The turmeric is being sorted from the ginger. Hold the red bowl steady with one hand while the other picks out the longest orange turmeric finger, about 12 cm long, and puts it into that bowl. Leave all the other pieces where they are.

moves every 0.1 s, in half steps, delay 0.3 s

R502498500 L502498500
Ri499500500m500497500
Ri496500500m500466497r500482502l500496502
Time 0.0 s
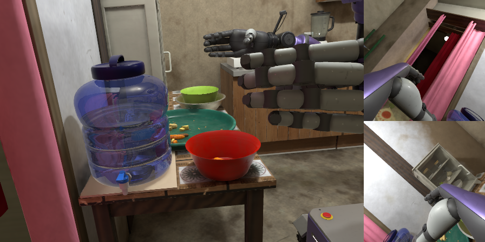C518 R549515574437503423423491563168t526482716i537682718m507683719r478684713l451681680e734567622 L539524374415513551552536578168t526518716i537318718m507317719r478316713l451319680e730582360

Ri493500499m501423474r501428488l503461511
Ri492500499m503407433r503398448l510407492
Ri494501499m503435426r504415408l513396443
Rm503474449r503463421l509436421
Ri499500500m501494481r501494460l502484440
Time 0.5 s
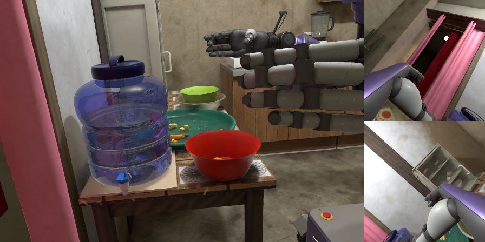C518 R549515575437503423423491563154t526482716i533682718m507641713r478654714l452668686e734567622 L539524374415513551552536578168t526518716i537318718m507317719r478316713l451319680e730582360

Rm501498489l500501478
Rm500500492r501500497l501500496
Rl501500497
Rl501500497 Li501500500r500508501l500501500
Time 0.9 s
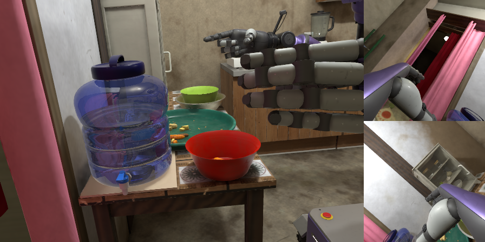C518 R550515575437503423423491563122t526481716i527683717m511576638r482570619l463567614e734567622 L539524374415513551552536578168t526518716i537318718m507317719r478316713l451319680e730582360

Rl501500497 Li503500500m502500500r500548497l502526510
Rl501501498 Li504500500m503500500r502602459l509579502
Lm503500500r504598415l513607459
Rl500501498 Lm502500500r508553411l510578420
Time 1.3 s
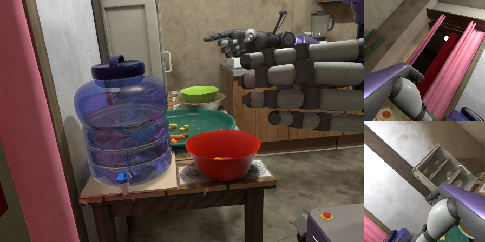C518 R549515575437503423423491563122t526481716i527683717m511576630r483570616l463567607e734567622 L539524374415513551552536578168t526518716i537318718m507317719r478318713l451320680e730582360

Lr503510449l507527428
Lr500500485l501501469
Lr500500496l500497492
Rt500504501i500489502 Lt500496501i501507501m500504500r499500498l501499495
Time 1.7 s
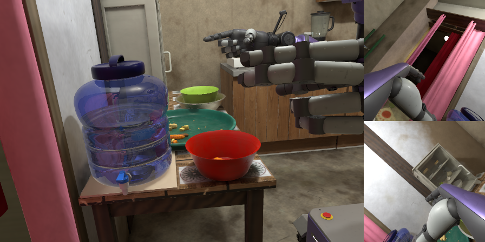C518 R549515575437503423423491563122t526481716i527683717m511576630r483570616l463568605e734567622 L539524374415513551552536578168t526519716i541318718m510317719r483430632l462433641e730582359

R500500498504498502500t500512501i500481502 L504500502498500500500t500488502i501515501m500512500
R494502496506496502500t500511501i500483501 L504500506496502500500i500514500m500512500
R489506491510494503500t500513500i500488500 L503500508496502500500t500487500i500511500m500512500
R483508487516490505500t500512500i500488500 L503502510494502498500t500490500i500512500m500512500
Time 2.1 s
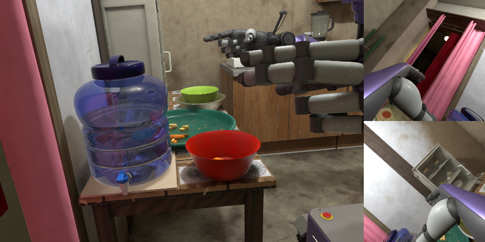C518 R549515575437503423423491563119t526482716i527679718m511576630r483570616l463568604e734567622 L539524374415513551552536578168t526518716i541320719m511318719r483430616l462432607e730582360

R477512482520488507500t499513500i499487500 L505504514490504497500t500490499i500513500m500512500
R471514480524486508500t499513500i499487500 L505506518488506497500t500489500i500512500m500512500
R470516476528484508500t500512500i500488500e417444592 L507508521486508495500t500489500i500512500m500512500
R468514476528484508500t500511500i500488500e412438588 L506508525484508495500t500488500i500512500m500512500
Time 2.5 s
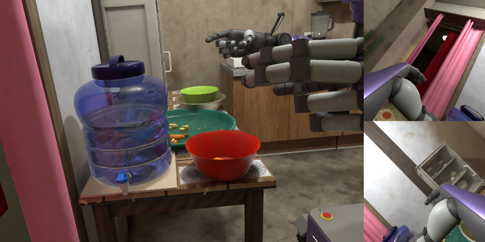C518 R547517572441508420420484558091t527500718i527658719m511576630r483570616l463568604e730562632 L540525376416516551553538576138t527501718i542339720m511335719r482430616l463432604e730581358

R469514478528486506500t500511500i500488500e408428586 L506508528484508495500t500490500i500512500m500512500
R469516478528486506500t500511500i500488496e404422579 L506508530484510495500t500490500i500512500m500512500
R470516476528486506500t500511500i500488489 L508510531482510495500t500490500i500512500m501512500
R470514476528486508500t501510500i502488482 L508510529482510495500t500490500i500512500m501512500
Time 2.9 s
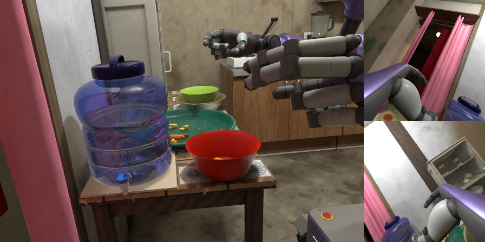C518 R540521566450519416415468543067t526515718i526641719m511576630r483570616l463568604e717547654 L541527381419524553558544569108t527487718i541356719m511351719r482430616l463432604e730578349

R473510480526488508500t500510496i502489484 L506508526484510495500t500490500i500512500m500512500
R479510484522490506500t500510489i501497491 L504506522486510495500t500490500i500511500m500512500
R483508487520492503500t501510485i501497497 L505506520488508495500t500490500i500505500m500512500
R485506489518492503500t502509482i501497499 L507504519490508497500t500490500i500503500m500505500
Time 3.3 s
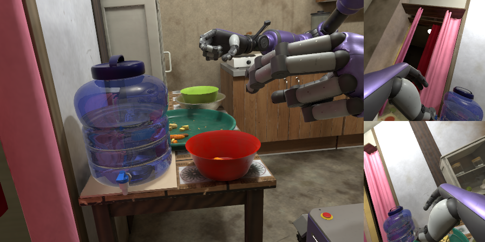C518 R532526560459533415414455524045t526529718i527623707m511576630r483570616l463568604e699527672 L542530388423535553563550559080t527474718i541371719m511366719r482430616l463432604e728575339

R489506489514494503500t502510492i500499500 L505502516492506497500t500489500m500504500
R490506493512496503500t500506499i501493497m500500497r500501497l500501497 L503504514492504497500t500496499i500504499m500503499r500499499l500500499
R493506491512496503500t500499500i500499499m500501500r500501500l501500500 L505504514492506497500t500498500i500501500m500502500r500499500l500499500
R493504491512496503500t500499496m500500501r500500501l500500501 L505502512494506498500t500497500i500502500m500501500
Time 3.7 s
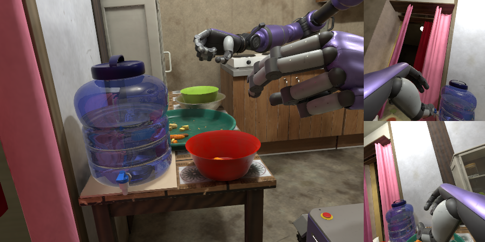C518 R528529556464543417414450512030t528541704i529618698m511576630r483570616l463568604e684509679 L543532392426542553567553552057t527464718i541381719m511380719r482430616l463432604e725571330

R493504489512496503500t501501496i499502501 L503502510494504498500t499500500i500499500m500499500r500500501l501500501
R495504490512496503500t500501500i500498500 L503504512492504499500t500497500i500501500m500501500r500500499l501500500
R495504490510496503500t500506500i501492498m500500496r499501496l501501496 L505504512492504499500t500499500i500499500m500499500r500501500e468488474
R493504489510494503500t500500499i500499500m500501500r499500500l501500500 L505504510494504498500i500499500e468488474
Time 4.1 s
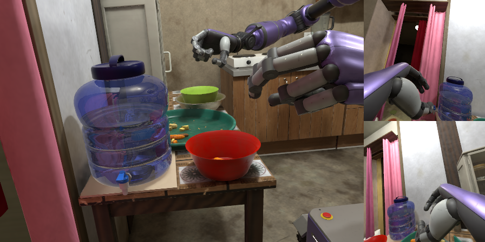C518 R525532554467549420416446502024t528546697i530615697m511576629r483571615l463568604e676500681 L544534395429547553570555545047t527456718i542383719m511382719r483429615l462431604e723569326

R493506489510494503500t500501499i499502501m500500501r500500501e448480492 L503504510496504498500m500499500e467488478
R491506489512496503500e451482491 L503502512494504498500e467490480
R493508487512496503500m500500501e447480488 L503504512492504497500
R491504487512494505500e449482488 L505504512494504498500
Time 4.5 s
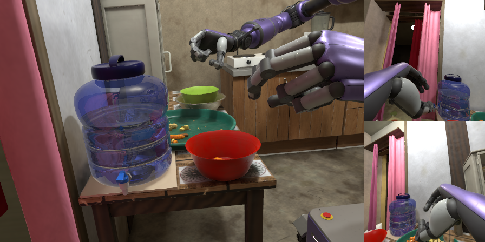C518 R523533552469554422417445495018t529549696i530611696m511576627r483571614l463569602e669493682 L544535397430550552571557541045t527454718i541383719m511382719r483430616l463431604e721568322

R493508487512494505500e447482486 L505506512494506498500
R493508487510496503500 L505504514492506497500
R491504489510496503500 L503504512492504497500
R491510487512494503500 L505504512494504500500
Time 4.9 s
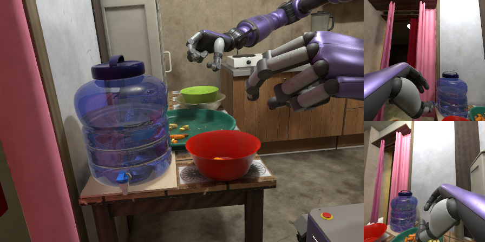C518 R519535549471560425419443485021t529549696i529615698m511576630r483570616l463568604e663488681 L545537400433554551574557537046t527454718i542382719m511382719r483430616l463431604e718566319

R487510485514494505500 L505506514492504497500
R487512481516492505500 L505508516490506497500
R485512483516492505500e434470475 L505508518490506497500
R483514483518492505500e434472473 L505510520490506497500
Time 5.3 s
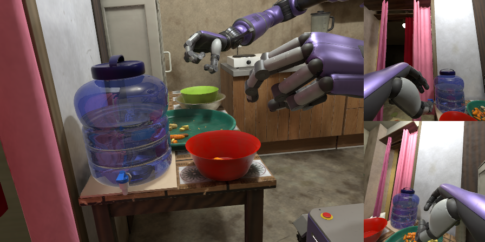C518 R517537547473564428421442479021t529549696i529615698m511576630r483570616l463568604e656483680 L545538403435558549575558532046t527454718i542382719m511382719r483430616l463431604e715564316

R480520477520488505500e424470467 L506512525488508495500
R476520474524488508500e419468460 L506516526486508495500
R472526470526486508500e413464454 L506518530484510495500
R472530468528486508500 L508522533482510495500
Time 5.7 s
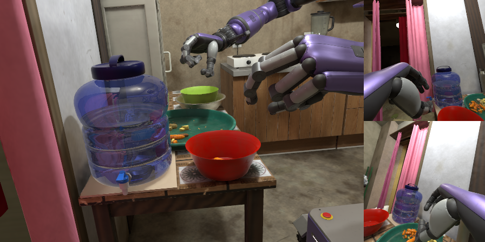C518 R513542544475571434425443467021t529549696i529615698m511576630r483570616l463568604e646477677 L546541406438563547577558525046t527454718i542382719m511382719r483430616l463431604e711562313

R468534468529486510500 L506524534482510493500
R468534466529484510500 L506524534482510493500
R470534466529484510500 L508524535482512493500
R470536468531486510500 L507526537482512495500
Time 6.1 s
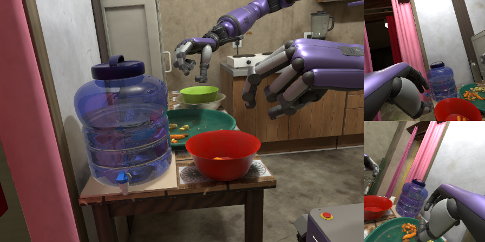C518 R506549538478581446434447447021t529549696i529615698m511576630r483570616l463568604e632469670 L547546413443571541581558512046t527454718i542382719m511382719r483430616l463431604e703559310

R472540468531486510500 L508530535482510495500
R472542466529486510500 L508532535482510493500e438492502
R472544466529484510500 L507530537482512493500
R470544464529484510500 L505530536482512493500
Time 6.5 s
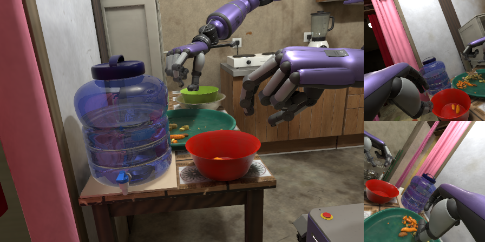C518 R499559532477589461446456428021t529549696i529615698m511576630r483570616l463568604e615458658 L548553420449579534584554498046t527454718i542382719m511382719r483430616l463431604e693558310

R470544464529486512500 L508530535484510493500
R474546464529486512500 L508528533484510495500
R474544464527486512500 L506524528486510495500
R474542466527486512500 L506520526490508495500
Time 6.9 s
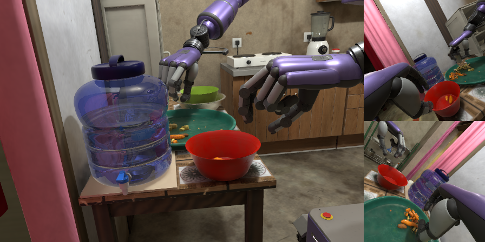C518 R491570525475594478459469414021t529549696i529615698m511576630r483570616l463568604e600450641 L550561428455586524586549485046t527454718i542382719m511382719r483430616l463431604e682558312

R480538471523488510500 L505516520492506495500
R488528475518490507500 L505512514494504498500
R493518483514494507500 L503506510496504498500
R497510488508496507500 L505504508
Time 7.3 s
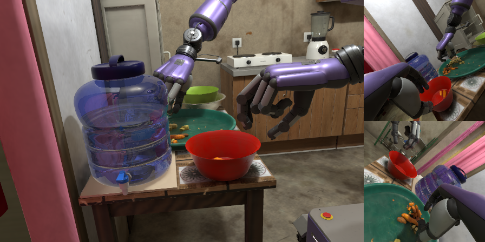C518 R484581519470595495472486405021t529549696i529615698m511576630r483570616l463568604e588444620 L551567434460590517586544475046t527454718i542382719m511382719r483430616l463431604e674559316

R501504492504498504500 L504502504500502500500
L502500502
hold
hold
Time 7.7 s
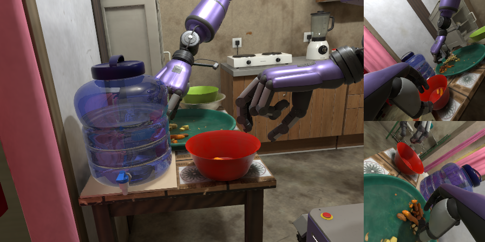C518 R480586516466594503478495402021t529549696i529615698m511576630r483570616l463568604e584442609 L552570436462591514587541471046t527454718i542382719m511382719r483430616l463431604e671559318

hold
hold
R504498498 L504498500
R506496498
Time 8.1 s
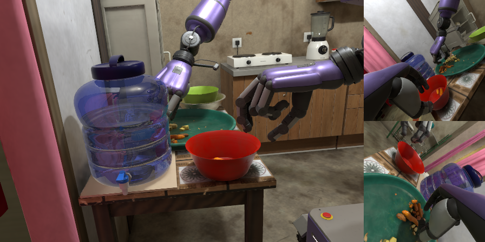C518 R480586516466594503479496402021t529549696i529615698m511576630r483570616l463568604e583441608 L552570436462591514586541470046t527454718i542382719m511382719r483430616l463431604e671559318

hold
hold
hold
R502502500t501504500i501496500 L502506502t500497500i500502500m500503500
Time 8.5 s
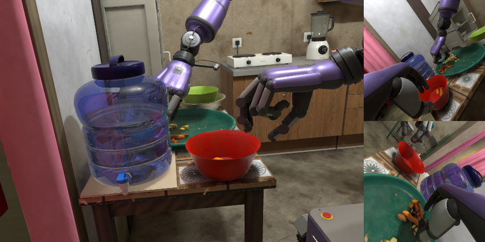C518 R481586516466594503479495402021t529549696i529615698m511576630r483570616l463568604e583441608 L552570436462591514586541470046t527454718i542382719m511382719r483430616l463431604e672559318

R502508500t501506500i501495500 L502516502t500495500i500504500m500505500
R502516500i501495500 L502532502
R502522500500498500500t500499500i500499500 L498544502t499496500i500504500m500505500
R502530502t500500499i500497499m500500499r500500498l500500499 L494546504t499496500i500504500m500505500e505506508
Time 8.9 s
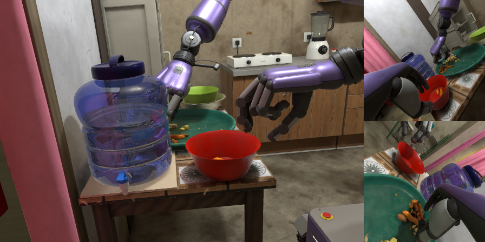C518 R481586516466594503478496402020t529550696i529615698m511576630r483570616l463568604e583441608 L552570436462591514586541470045t527453718i541383719m511382719r483430616l463431604e672559318

R502538502t500501500i500498500m500500501r499500500l501500500 L492542505i500504500m500505500e499506508
R502536500t500501500i500497499m500500499r500500499l500500499 L492530505t500496500i500504500m500505500e495506510
R502532500t500505499i500494498m500500495r500501496l500501496 L496520502t500496500i500504500m500505500e493504510
R500520500500498502500t500501500i500498500m500501500r500500501l501500500 L500506500t500496500i500504500m500505500e492500505
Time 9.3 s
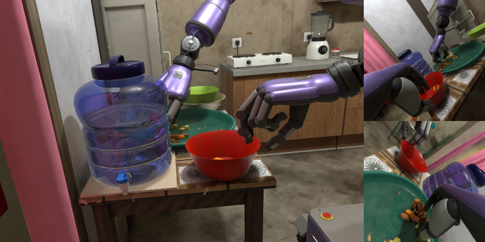C518 R481592516466594503479496402015t530553695i530611698m511576629r483570616l463568604e582446608 L551579437462591514586540470033t526448718i542388719m511389719r483430616l463431604e675561319

R504514500t500503499i500497499m500500499r500500499l501500499 Lt500496500i500504500m500505500
R504510500t500499501i500503501m500500504r500500503l501500503 Lt500496500i500504500m500505500
R502510500 Lt500496500i500504500m500505500
R502512500 Lt500496500i500505500m500505500
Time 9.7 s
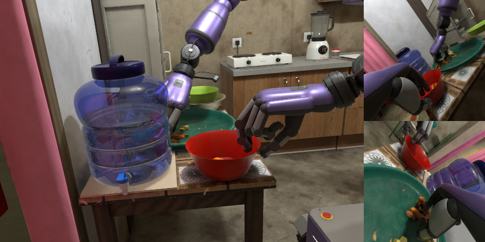C518 R481599516466594503480496402008t530556695i530606697m511576626r483571613l463569602e582453608 L549584438462591514586541470022t526443718i542393719m511396719r483430616l463431604e676562319

R502510500 Lt500496500i500505500m500505500
R502506500 Lt500496500i500505500m500505500
R502506500i499500500 Lt500496500i500505500m500505500
Lt500496500i500505500m500499500
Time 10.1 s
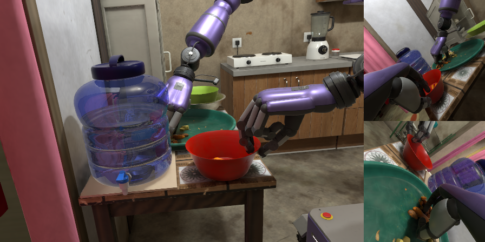C518 R481603516466594503480496402010t530556696i530609698m511576630r483571616l463569604e582456608 L549584437462591514586541470012t526438718i542398719m511402719r483430616l463431604e677562319

Lt500501500i500505500
Lt500498499i500501500m500503499
Rt500499501 Lt500493497i499502498m499507498r500499497l500500497
Lt501489497i499503498m499507498r500500495l501500495
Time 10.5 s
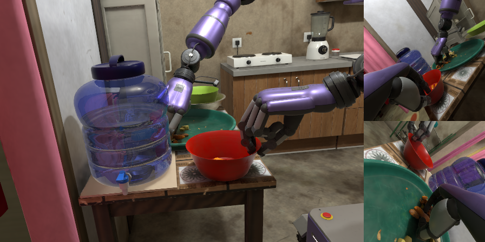C518 R481604516466594503480496402010t529556695i530609698m511576630r483571616l463569605e581457608 L549584437462591514586541470003t527434718i542405720m511406720r483430616l463431604e676562319

Rt500504500i501495500 Lr500500495l501499495
Lt501490497i499503499r500500495l501499496
Lt501489497i499504499m500506497r500499495l501499496
Rt500502500i500495500 Lt501488496i499505498m500507496r500499495l501499496
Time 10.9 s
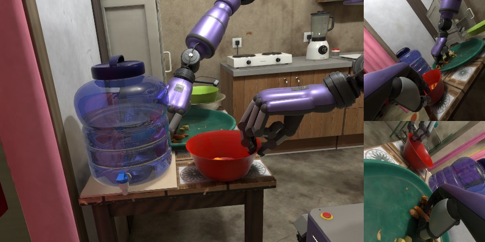C518 R481604516466594503480496402010t529556695i530609698m511576630r483571616l463569605e581457608 L549584437462591514586541470001t526433717i541406719m511407719r483430613l463431601e676562319

Rt500497500i499500500 Lr500499495l501499496
Rt500501499i500497499m500500498r500500498l500500498 Lm499507497r500499495l500499496
Rt501506498i501493497m500500495r500500495l500500495 Lr499499495l500499496
Rt501503499i501496498m500499494r500500495
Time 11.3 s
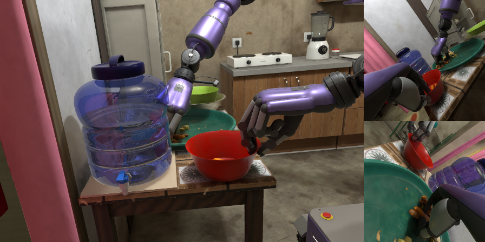C518 R481604516466594503480496402005t529559695i531605698m511576630r483571616l463569605e581458608 L549584437462591514586541470000t527433717i541406719m511407719r483429606l463430596e676562319

Rt501505499i501496499m500500494r500500495l501501496 Lr499498497l500499497
Ri501495499m500500495r500500495l501501496
R504498500t501506499m500501495r500501495l501501496
R504494500t501507498i501494498m500501496r500501496l500501496 Lr500497499l500499499
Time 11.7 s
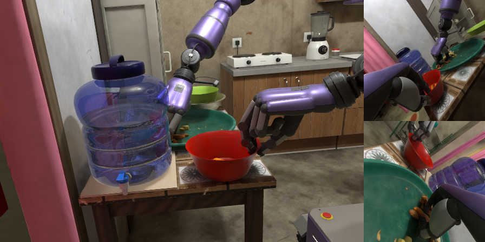C518 R481604516466594503480496402004t529559695i531603697m511576626r483571612l463569601e582458608 L549584437462591514586541470000t527433717i541406719m511407719r483429601l462428591e676562319

R502486500t501508498i501493497m500501496r499502497l500501497
R502476498i501492497m500501496r499501496l500501497
R500466500t501509497i501491496m500501495r499501496l500501497
R502460500i502490496m500501496r500501496l500501497
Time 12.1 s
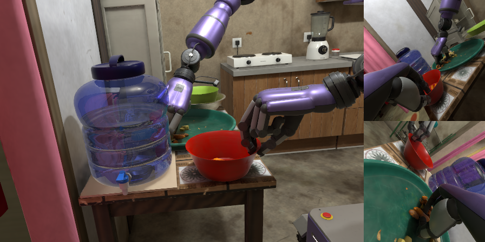C518 R481604516466594503480496402004t529560695i531603698m512576619r483571606l463570595e582457608 L549584437462591514586541470000t527433717i541406719m511407719r483427599l462427589e676562319

R502462500t501510496m500501497r500502497
R502468500t501511496i502489496r500502498
R502480500t501512496i502489495r499502498l501501499
R502490500t501509497i501491496m500500498r499502498
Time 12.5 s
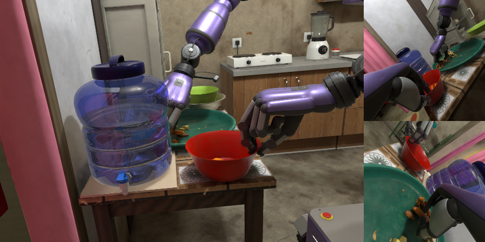C518 R481597516465594503480495402004t530560696i531603698m512578613r482572601l462572591e582452609 L549584437461591514586541470000t527433717i541406719m511407719r483425598l461427589e676562319

Rt500505498i500495497l501501499
Rl500500499
hold
R504494498m500501500
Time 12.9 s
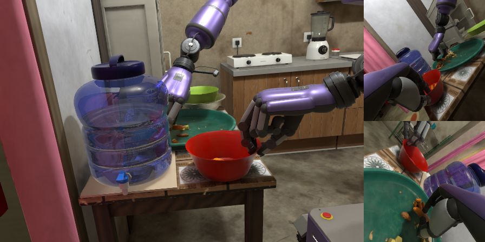C518 R481593516466594503480496402004t530560696i531602698m512578611r482575599l462573590e583448609 L549584437462591514586541470000t527433717i541406719m511407719r483425598l461427589e676562319

R510488495498502502500
R519476489496504502500
R531460484492506503500t500506498i501494498
R542444477490508505500t500507497i501493497
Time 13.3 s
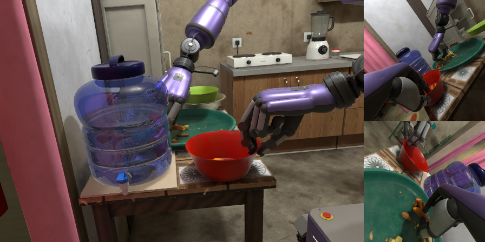C518 R481593516466594503480496402004t530560696i531603698m512579610r482575598l461573589e583448608 L549584437462591514586541470000t527433717i541406719m511407719r483425598l461427589e676562319

R552436470488510505500t501509497i502492497
R557434458484510503500t501510497i502490496
R558442442482510501500t501511496i502489495
R555454430482512497500t501512495i502488494
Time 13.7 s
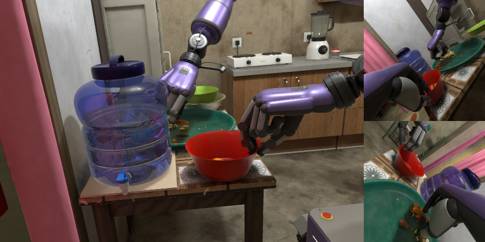C518 R487585512463593499475489404005t529560696i531603698m512579610r482575598l461573589e586441614 L549584437462591514586541470000t527433717i541406719m511407719r483425598l461427589e676562319

R550466419480512495500e486516477
R544474411480510495500e480534473
R543484409480510493500t501511496i502488495e476546468
R543492409480510493500
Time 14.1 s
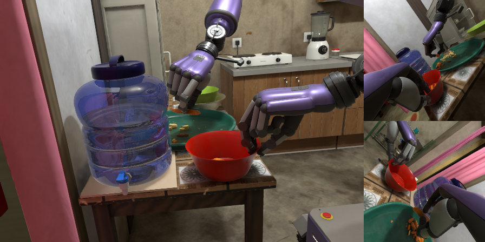C518 R497573502460591492468477408004t529560696i531603698m512579610r482575598l461573589e589436619 L549584437462591514586541470000t527433717i541406719m511407719r483425598l461427589e676562319

R539494408480508495500
R539500408482508495500e475566462
R534506412482508493500e475568458
R534516414484508493500e475574454
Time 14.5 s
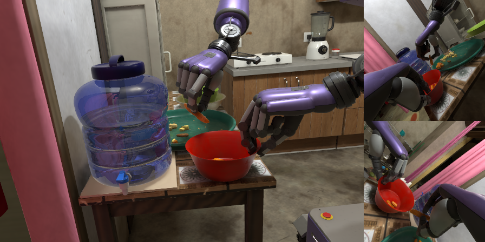C518 R508568480463591481456465417003t530561695i531601698m512579610r482575598l461573589e586439613 L549584437462591514586541470000t527433717i541406719m511407719r483425598l461427589e676562319

R531528424488508495500e476576446
R529540432492506493500e478570444
R522548441496502494500e482564445
R515556453500500494500e484558441
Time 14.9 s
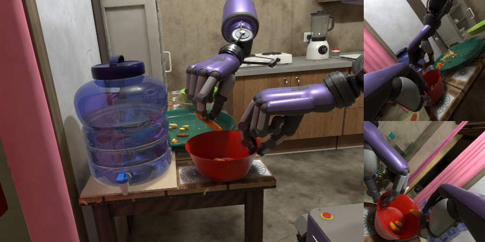C518 R515570460467591474447459425003t530561695i531601699m512579610r482575598l461573589e581448603 L549584437461591514586541470000t527433717i541406719m511407719r483425598l461427589e677562319

R513562465502500496500e488552447
R512564473504500496500e490550447
R510556477504500496500e493546457
R507544482e495542460
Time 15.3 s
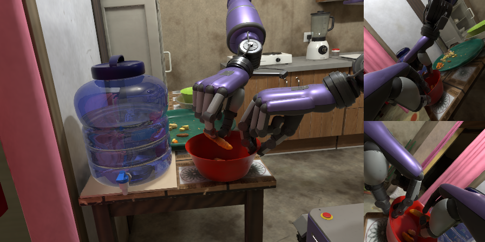C518 R520581447472592473443461428003t530561695i531601699m512579610r482575598l461573589e577457590 L549584437461591514586541470000t527433717i541406719m511407719r483425598l461427589e676562319

R507534488502500500500e498546476
R505526492e502556496
R504522494500500500500e504556502
R502512496
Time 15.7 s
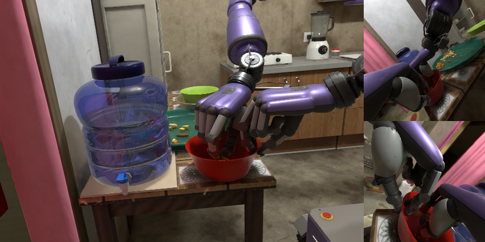C518 R522595441476594476441466427003t530561695i531601699m512579610r482575598l461573589e575463581 L549584437462591514586541470000t527433717i541406719m511407719r483425598l461427589e676562319

R504506500
Rt501510497i502490495
Rt500506498i501493496m500500499r500501499
Rt500504498i501495497
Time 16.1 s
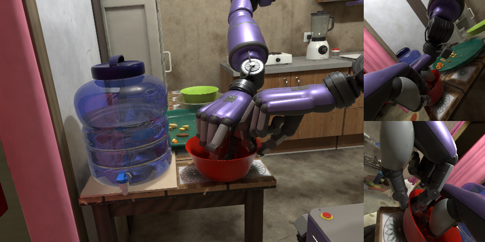C518 R523600440476594477441467426003t530561695i531601699m512579610r482575598l461573589e575470580 L549584437462591514586541470000t527433717i541406719m511407719r483425598l461427589e677562319

Lt500488497i499504499m500508497r499499499
Rt500504499i501496498
Rt500502500i500498500
Rt500499500i500501500l500500501
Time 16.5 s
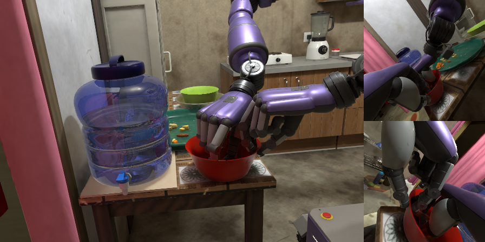C518 R523600440476594477441467426003t530561696i531601698m512579609r482576598l461573589e575471581 L549584437462591514586541470000t527433717i541406719m511407719r483425598l461427589e677562319

Rt500498500i499502500l500500501
Rt500496500i499504500l501500500
Rt500497500i499505500m500499504r500499503l501499502
Rm500497512r500497507l502497506
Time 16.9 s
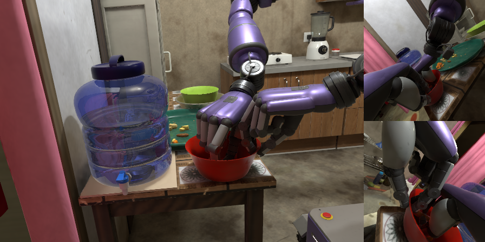C518 R523600440476594477441466426003t530561696i531602699m512579609r482576598l461573589e575471581 L549584437462591514586541470000t527433718i541406719m512407720r482424598l461426588e677562319

Rm499498514r501494508l502496509
Rm499498513r500497510l502496507
R500490502m499500509r500500507l502497505
R500478504m500500504r500500507l501499504
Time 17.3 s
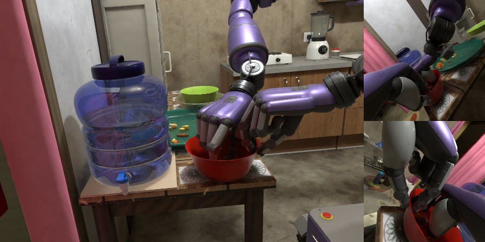C518 R523600440476594477441466426008t530557696i530607698m512577614r482574601l461572592e575471581 L549584437462591514586541470000t527432718i541406719m512407720r482424598l461426588e677562319

R497462508m500501503r500500504l501500503
R495450512m500501502r500500503l501501503e498466502
R491430515r500500502e500444506
R491418519l500501502e502428506
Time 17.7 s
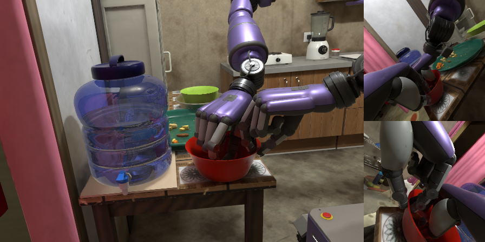C518 R522598440475594477441466426009t530557696i530608698m511576627r483571612l463567600e575470582 L549584437462591514586541470000t527432718i541406719m512407720r482424598l461426588e677562319

R489416519t499500500m500500501e504428506
R495432516e504438500
R495452510e502460494
R496468506e501476490
